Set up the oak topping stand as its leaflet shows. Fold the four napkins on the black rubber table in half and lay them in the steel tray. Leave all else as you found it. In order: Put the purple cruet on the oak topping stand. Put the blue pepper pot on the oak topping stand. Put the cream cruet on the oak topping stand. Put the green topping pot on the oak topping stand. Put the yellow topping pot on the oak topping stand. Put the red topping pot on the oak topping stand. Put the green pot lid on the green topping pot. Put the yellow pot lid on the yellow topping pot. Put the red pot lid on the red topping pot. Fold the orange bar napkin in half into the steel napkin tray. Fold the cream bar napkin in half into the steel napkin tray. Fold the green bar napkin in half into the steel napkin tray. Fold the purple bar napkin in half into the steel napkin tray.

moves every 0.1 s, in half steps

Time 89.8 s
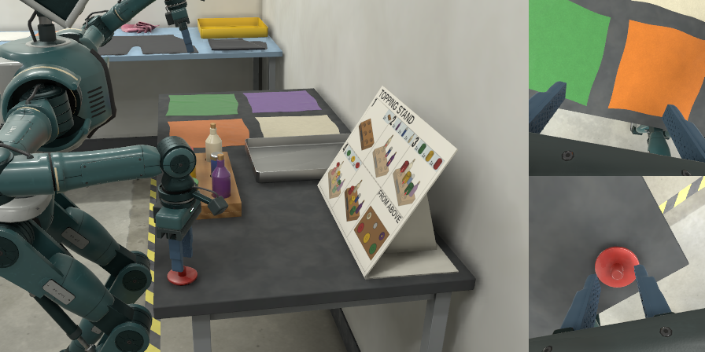C525 R456654486500600500476500403040e384598464 L440603724525597504514500401110e364590732

R497532503
R499526501
R500516500
R500508500
hold
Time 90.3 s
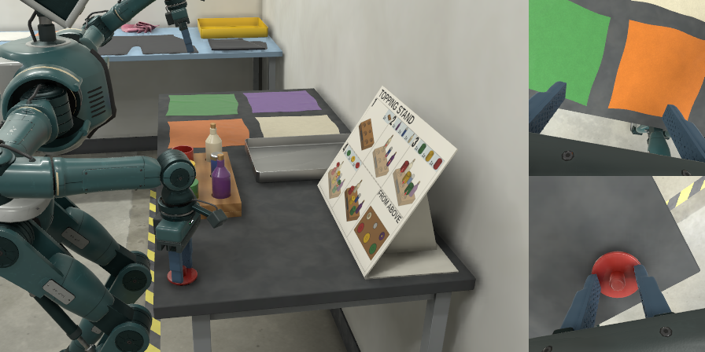C525 R456661486500600500476500403040e384598464 L440603724525597504514500401110e364590732

hold
R500500500500500500460
hold
hold
hold
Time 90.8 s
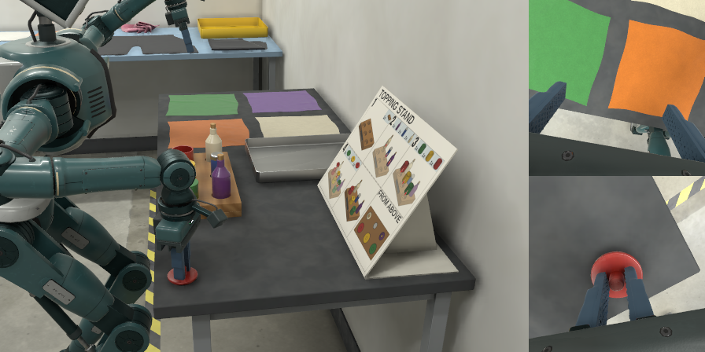C525 R456661486500600500476500403016e384598464 L440603724525597504514500401110e364590732

hold
hold
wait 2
R500480500
R499456501
R498436513
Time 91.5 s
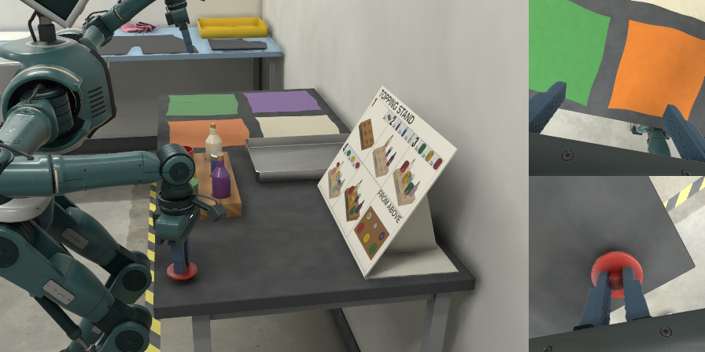C525 R456656486500600500476500403015e384598464 L440603724525597504514500401110e364590732

R497428527
R495434554500496500500
R492448578500492500500
R492462592500490500500
R491468597500490500500
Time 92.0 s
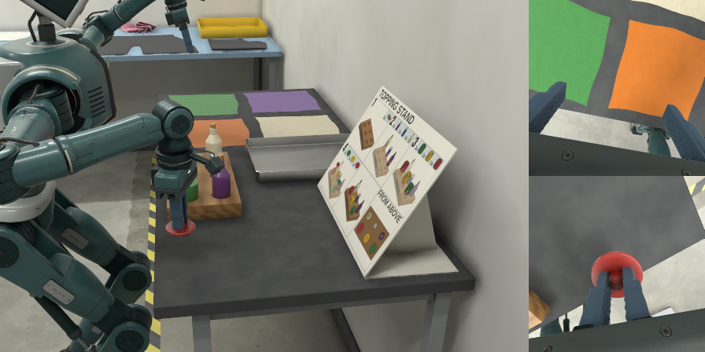C525 R455641502501600500481500402015e390597464 L440603724525597504514500401110e364590732

R490470599500490503500
R490472599501488501500
R493472599500488500500e576480520
R493474599500490500500e581472526
R491480600501490501500e585470533
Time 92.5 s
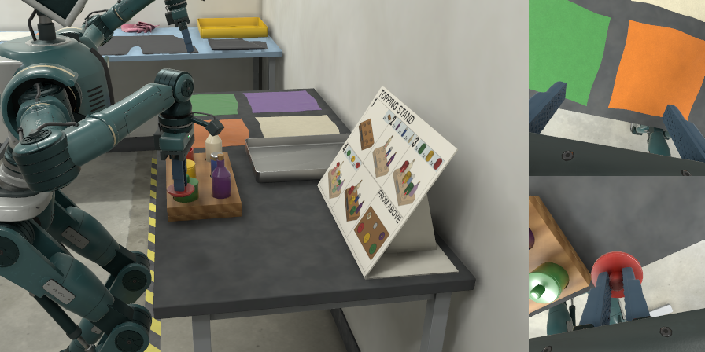C525 R453633529500600500490500400015e410592469 L440603724525597504514500401110e364590732

R490488601501490501500e587472542
R489494600500490500500e587470551
R489498600500490500500
R490500601501490501500
R491500603501490501500
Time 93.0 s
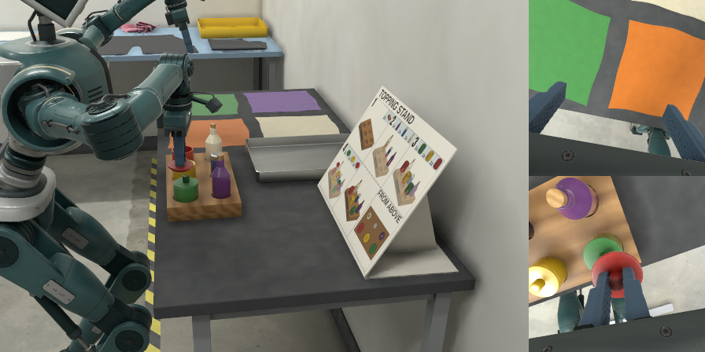C525 R450631554500600499499499400015e434584484 L440603724525597504514500401110e364590732

R490500601501490499500
R490500601501490499500e567476591
R490500601501490499500e559476597
R490498601501490501500e552482601
R490498601501490501500e544486604
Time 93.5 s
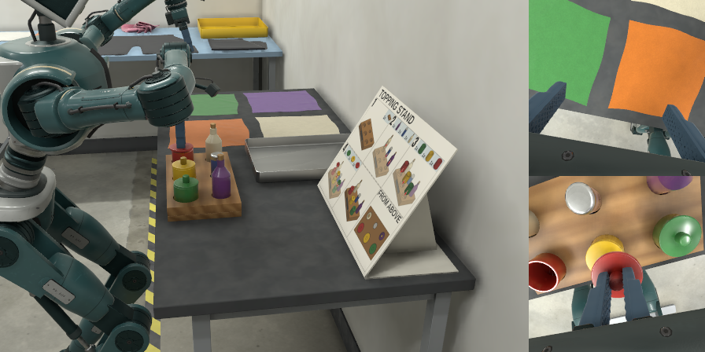C525 R447631584500600499509499400015e452579509 L440603724525597504514500401110e364590732

R490500601501490499500e535490603
R490504601501494499500e527492606
R491510597e518496600
R494528576
R496544549
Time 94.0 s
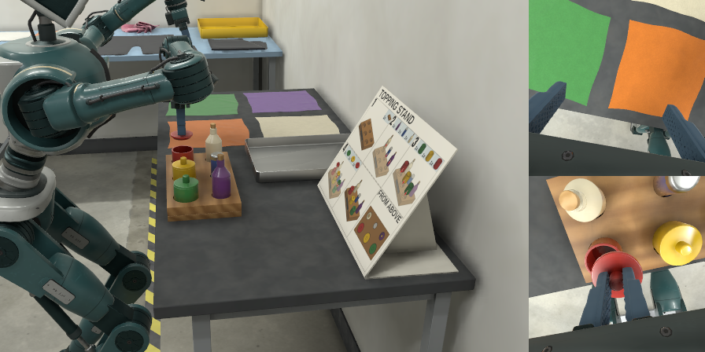C525 R444634610500600499514499401015e459577536 L440603724525597504514500401110e364590732

R500544524
R501532507
R500518500
hold
hold
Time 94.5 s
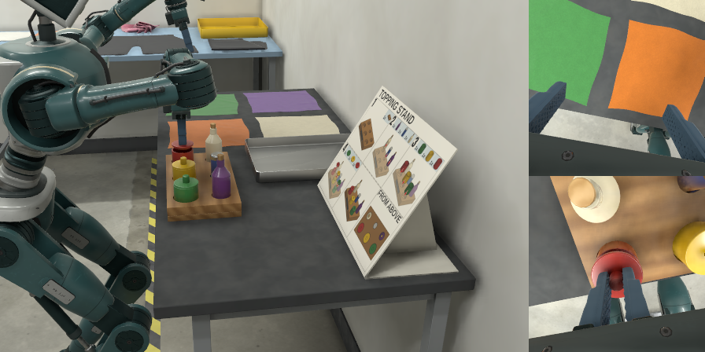C525 R444642613500600500514500401015e460581539 L440603724525597504514500401110e364590732

hold
R500502500
R499504501
R497504500
R499506499
R500508500
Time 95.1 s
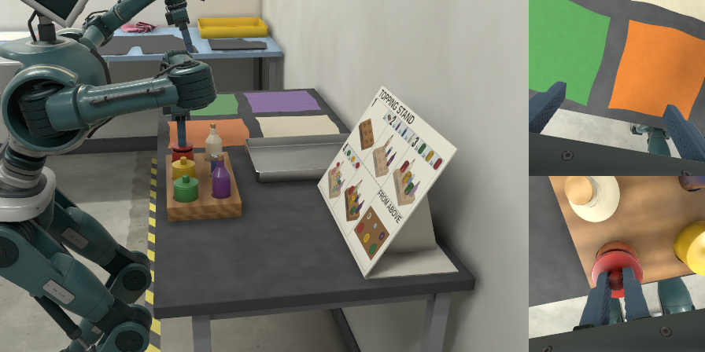C525 R444643613500600500514500401015e460582539 L440603724525597504514500401110e364590732

R501508501
R500508500
R500508500
R500508500
R500510500
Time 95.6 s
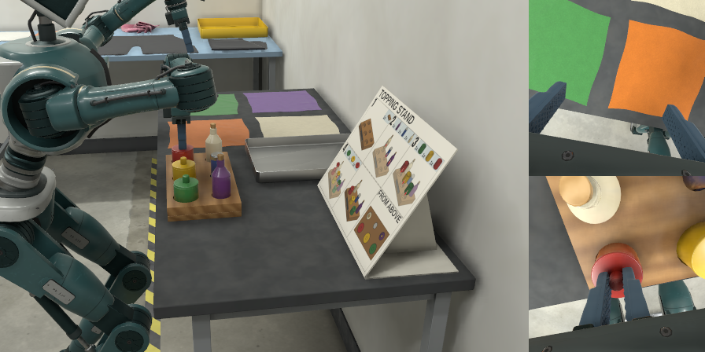C525 R444645613500600500514500401015e460583540 L440603724525597504514500401110e364590732

R500510500
R500500500
hold
hold
hold
hold
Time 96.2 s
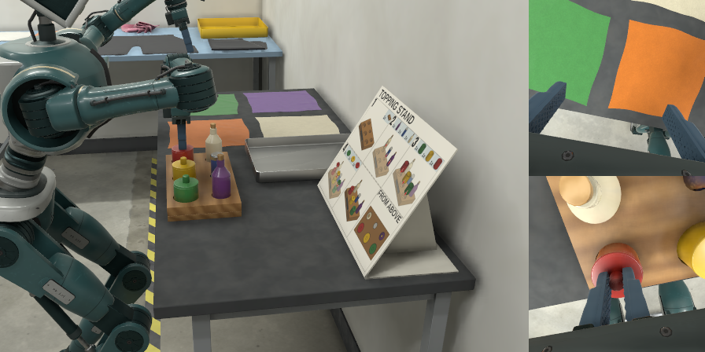C525 R444645613500600500514500401015e460583540 L440603724525597504514500401110e364590732

hold
R500500500500500500525
hold
hold
hold
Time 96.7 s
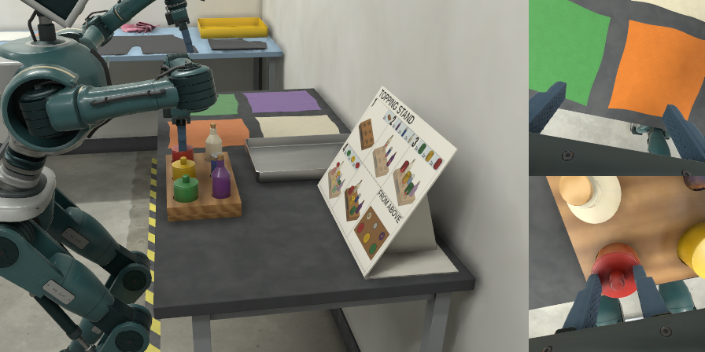C525 R444645613500600500514500401040e460583540 L440603724525597504514500401110e364590732

hold
hold
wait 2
R500494500 L501502499500506500460
R500488500 L503504497501512501460
R500482500 L503506497503516503460
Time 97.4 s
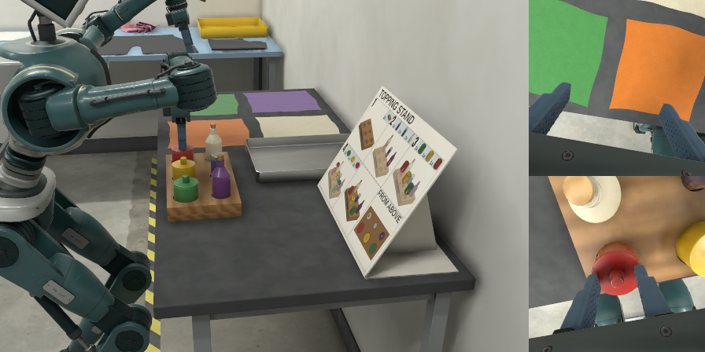C525 R444643613500600500514500401040e460583540 L440603723525597503509501400096e364590732

R500480500 L504508496503520503460
R500476500 L504510496501522504460
R500474500 L504510496501524504463
R499474499 L507510496503526503500
R499474499 L507510496503526503500
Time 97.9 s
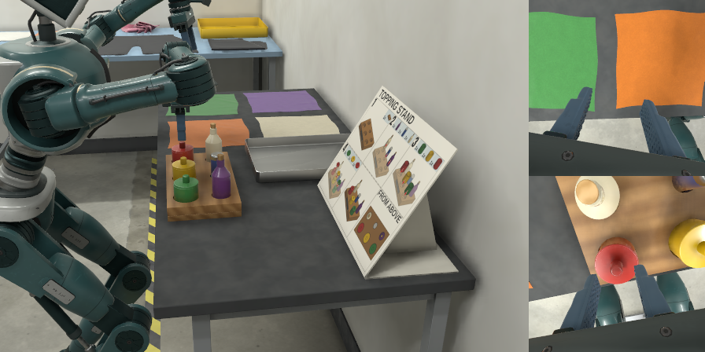C525 R444637613500600500514500401040e459580539 L442606722522598500487503401051e366590732

R500474500 L506510495503526503500
R500476500500500500505 L506510495503526503500
R500474500500506500500 L506510495503526503500
R500474500500514500500 L504510496503524503500
R500474500499524501500 L504510496503524503500
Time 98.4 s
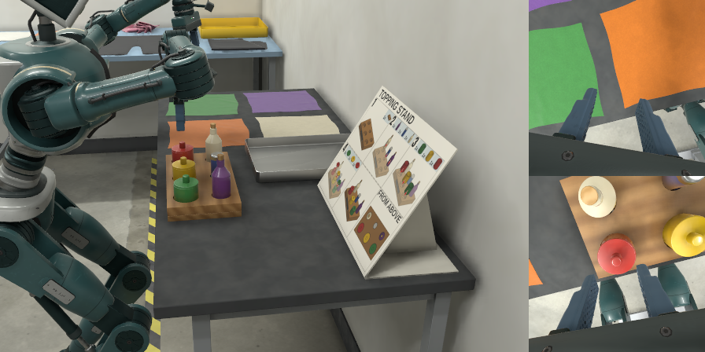C525 R444630613500600500509500400045e458576539 L443608721519598498466505406045e367589732

R500474500499532501500 L506510497503526503500
R501474499500536500500 L507510496501526504500
R503476497500536500500 L506510495503524506500
R506476495500536500500 L504510496504526504500
R509478495500536500500 L506510497503526503500
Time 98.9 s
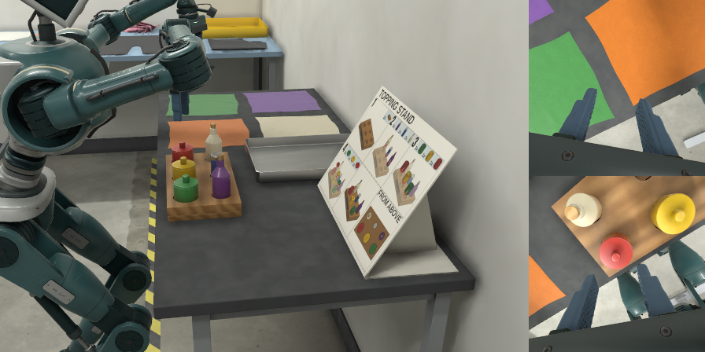C525 R445623612500600500473500404045e457571538 L445611720514599497442505419045e370589732

R513482491500536500500 L506510497503524503500
R516488485500536500500 L504510496503524503500
R519494482500536500500e492486480 L506510495503526503500
R519496482500536500500 L506510495503526503500
R518498484500536500500 L504510496503526503500
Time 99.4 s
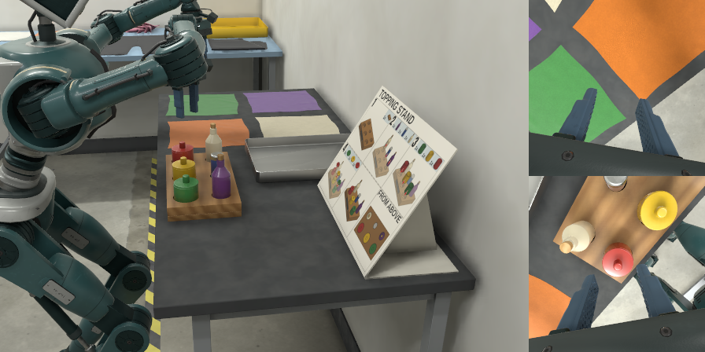C525 R449620608500600500446500416045e455568533 L446614719510599496426505433045e372589732

R519500482500536500500 L506510497503524503500
R521500484500536500500 L506508497503524503500e511490498
R521500484500536500500 L506508497503526503500e507492499
R519500482500536500500 L504510496503526503500e507494499
R519500482500536500500 L504512496501524504500
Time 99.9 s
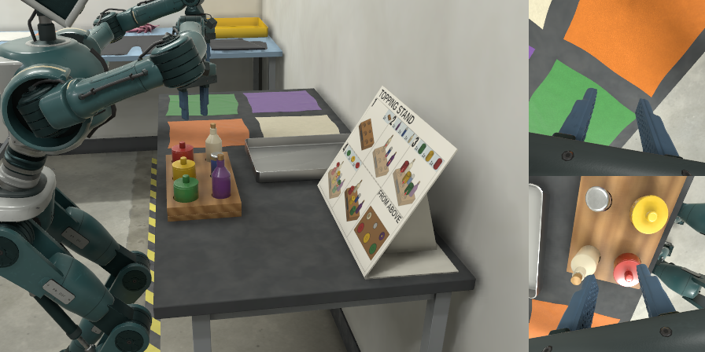C525 R455620603500600500419500442045e454567528 L448617718506600497411504455045e375587732

R519500482499536501500 L507510496503524503500
R519500482499536501500 L506510497504526504500
R519500482500536500500 L506510497504526504500
R519500482500536500500 L504510496501524504500
R516500485500532500500 L504508496501522501500
